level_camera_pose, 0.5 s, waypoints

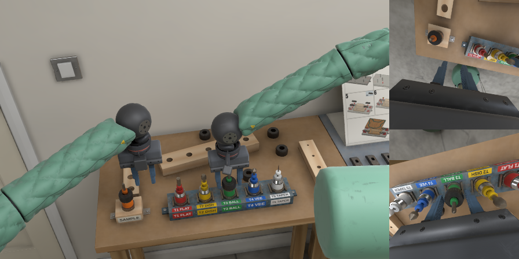R 40 949 911, 1 100 0, -99 1 -15, 51. L -195 860 852, 0 100 0, 99 0 12, 33. Base. Camera 1041, -4 63 78, 100 7 0
R510737478501600500401501485051 L451715463500600500599500512033 B500500500

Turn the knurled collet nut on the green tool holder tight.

R510737478500600501473501404051
